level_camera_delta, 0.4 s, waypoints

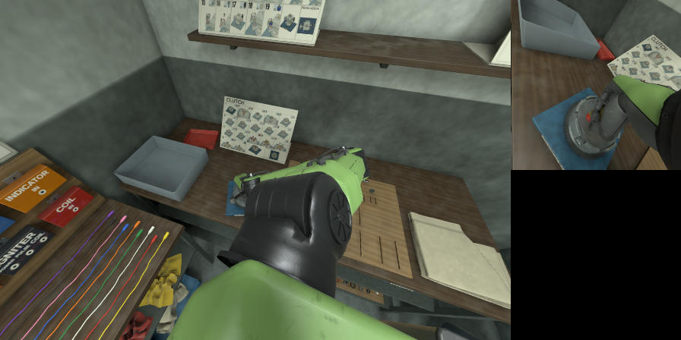R -63 675 398, -1 100 3, -42 -3 91, 0, tips 19 36 106, 18 56 108, 7 45 62, -10 43 56. Base. Head -66 52. Camera 767, 0 79 61, 100 0 0

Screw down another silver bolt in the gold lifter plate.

R500500500500500500502t499498500i500503500m500499501r500499500
